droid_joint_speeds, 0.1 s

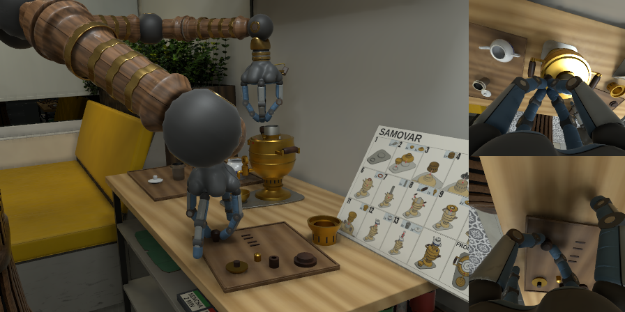R joints 68 65 -117 130 54 -87 115, 446 -225 33, 0 0 -100, 70 -71 0, 19, tips 0 -19 177, 115 0 177, 0 19 177, -116 0 177. L joints 26 91 -93 83 91 -87 -155, 766 73 261, 0 0 -100, 84 -54 0, 7, tips 0 13 178, 13 0 178, 1 -13 178, -12 0 178. Torso joints 386. Base. Camera 38 -1150 451, 44 87 -22, 89 -46 -4

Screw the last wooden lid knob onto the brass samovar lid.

[0.00, 0.01, 0.02, 0.01, 0.02, -0.01, 0.01, 0.98, 0.000, 0.000, 0.000, 0.000, 0.000, 0.000, 0.000, 0.000, 0.000, 0.000, 0.000, 0.000, 0.08, 0.04, 0.02, 0.04, 0.03, -0.02, 1.17, 1.00, 0.000, -0.032, -0.031, -0.059, 0.006, -0.038, -0.003, 0.059, -0.041, 0.065, 0.000, -0.046, -0.010, 0.000, 0.000, 0.00]
